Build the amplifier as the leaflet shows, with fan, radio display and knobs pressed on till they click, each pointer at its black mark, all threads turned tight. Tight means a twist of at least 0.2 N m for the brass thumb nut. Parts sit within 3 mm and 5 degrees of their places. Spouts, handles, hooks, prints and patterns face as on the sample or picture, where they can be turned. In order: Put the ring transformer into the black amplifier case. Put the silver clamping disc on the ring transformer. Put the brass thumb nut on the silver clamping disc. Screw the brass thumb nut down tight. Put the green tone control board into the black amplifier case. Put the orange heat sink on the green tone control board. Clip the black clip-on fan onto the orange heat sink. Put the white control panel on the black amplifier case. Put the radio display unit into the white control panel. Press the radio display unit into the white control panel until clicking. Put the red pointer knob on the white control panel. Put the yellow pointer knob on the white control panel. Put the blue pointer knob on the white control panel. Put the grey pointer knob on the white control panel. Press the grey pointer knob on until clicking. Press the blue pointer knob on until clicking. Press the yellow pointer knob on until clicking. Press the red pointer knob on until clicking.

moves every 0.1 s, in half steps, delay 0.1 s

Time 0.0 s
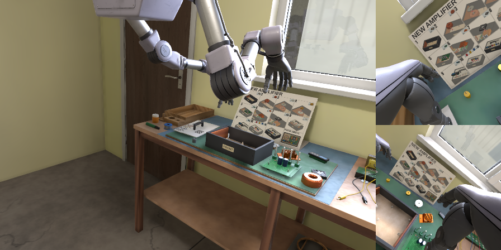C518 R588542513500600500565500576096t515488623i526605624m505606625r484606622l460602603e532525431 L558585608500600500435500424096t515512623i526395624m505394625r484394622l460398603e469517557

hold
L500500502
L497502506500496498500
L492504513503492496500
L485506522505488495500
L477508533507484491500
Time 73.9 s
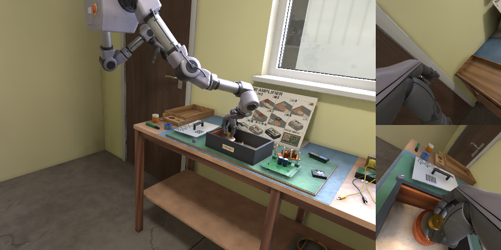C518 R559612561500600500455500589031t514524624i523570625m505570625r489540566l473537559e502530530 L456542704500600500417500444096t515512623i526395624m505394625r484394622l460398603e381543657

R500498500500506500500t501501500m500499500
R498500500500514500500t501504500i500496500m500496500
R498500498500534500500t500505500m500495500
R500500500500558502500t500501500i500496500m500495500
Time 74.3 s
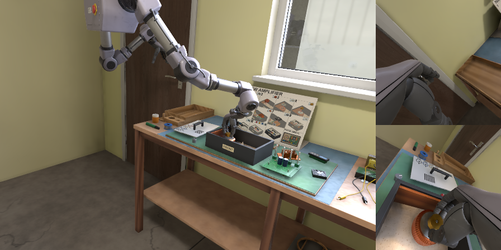C518 R559611562500600500461500592028t515525624i522568625m505567625r489540566l473537559e498532527 L456542704500600500417500444096t515512623i526395624m505394625r484394622l460398603e381543657

R498502500500584502500t501503500i500499500m500499500
R500502500500602500500t502510498i500496499m500497499r500500498l500501498
R498502500500612498500t502517495i500493498m500495497r500500497l500500497
R498502502500616498500t502517495i499492498m500493497r500500497
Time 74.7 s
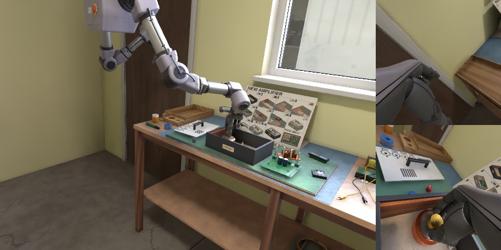C518 R559612561499600499521501598025t515527624i522568625m505566625r489540564l473538558e482539515 L456542704500600500417500444096t515512623i526395624m505394625r484394622l460398603e381543657

R500500502500614498500t502517495i499490497m500492497r500500497l500500498
R500500502500612498500i499490498r500500497l500500498
R502500502500610498500r500500497l500500498
R502500502498610498500i499491498r500501497l500500498
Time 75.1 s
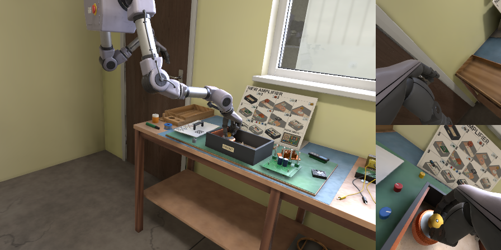C518 R559612561498600501586501552024t515527624i522567625m505565625r489540560l473538555e465545520 L456542704500600500417500444096t515512623i526395624m505394625r484394622l460398603e381543657

R502500502498610498500
R502500502498612498500m500493498r500501498l500501498
R504500503498614500500
R504500503498614500500
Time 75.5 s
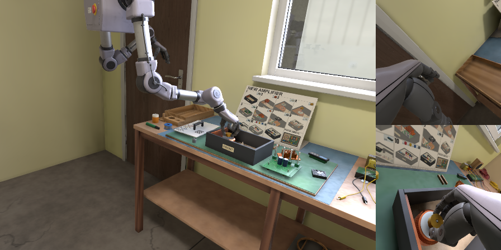C518 R559612561499600502597501476024t514527624i522567625m505565625r488541557l473538553e463547536 L456542704500600500417500444096t515512623i526395624m505394625r484394622l460398603e381543657

R504500503496616499500t503518495r500501499l500501499
R504498503496614499500
R504498501498614502500
R504498501498616502500r500501499l500501499
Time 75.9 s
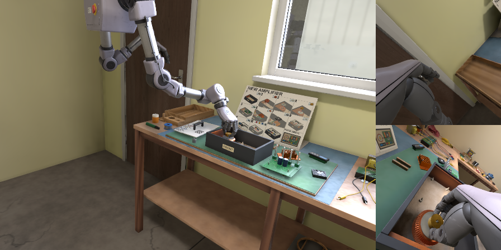C518 R559612562501600501549501413024t514526624i522566625m505565625r488542556l472539552e476542553 L455542704500600500417500444096t515512623i526395624m505394625r484394622l460398603e381543657

R504498501498602502500
R504498499498582502500
R502498498498550502500
R502498498500520502500
